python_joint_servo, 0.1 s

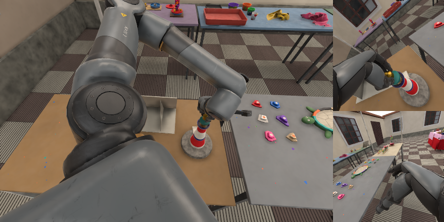R joints -39 39 36 130 -107 46 -141, 422 -349 373, 47 58 -67, 81 -58 6, 96, tips 17 -13 122, 29 106 123, 6 107 125, -18 107 121. L joints 77 82 -93 126 -127 86 -55, 438 280 265, 1 0 -100, -53 -85 0, 16, tips 16 -30 123, 25 -61 124, 6 -62 124, -14 -43 57. Torso joints 789. Base. Head 56 52. Camera 92 63 777, 34 51 -79, 83 -55 0
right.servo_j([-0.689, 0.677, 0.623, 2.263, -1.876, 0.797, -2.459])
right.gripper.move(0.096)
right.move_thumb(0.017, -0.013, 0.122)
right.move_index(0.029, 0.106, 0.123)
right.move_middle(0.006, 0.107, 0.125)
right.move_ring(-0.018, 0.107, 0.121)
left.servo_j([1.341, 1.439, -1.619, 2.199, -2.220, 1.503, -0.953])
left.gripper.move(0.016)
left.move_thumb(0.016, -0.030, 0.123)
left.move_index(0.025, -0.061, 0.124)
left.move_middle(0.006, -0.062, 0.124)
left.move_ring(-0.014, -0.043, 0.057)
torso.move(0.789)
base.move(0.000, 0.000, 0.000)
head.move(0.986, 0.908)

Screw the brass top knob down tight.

left.servo_j([1.339, 1.509, -1.634, 2.256, -2.293, 1.388, -1.090])
left.gripper.move(0.001)
left.move_thumb(0.019, -0.057, 0.112)
left.move_index(0.024, -0.045, 0.118)
left.move_middle(0.006, -0.047, 0.118)
left.move_ring(-0.014, -0.044, 0.056)
base.move(0.000, 0.000, 0.001)
